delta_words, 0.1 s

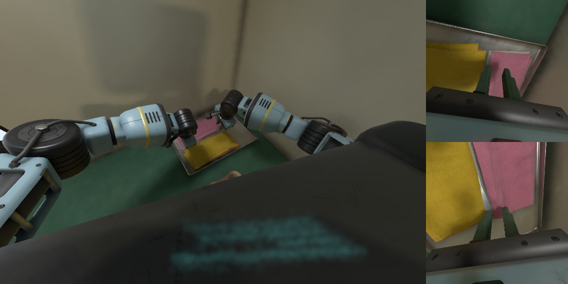R 36 547 500, -18 94 30, -49 -35 80, 22. L -131 547 399, -18 93 31, -49 -36 80, 22. Base. Camera 609, 0 81 58, 100 0 0

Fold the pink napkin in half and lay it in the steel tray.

R left 1 up 20 away 1 tipnear 2 tipright 1 L up 21 tipnear 2 tipright 1 B500500500
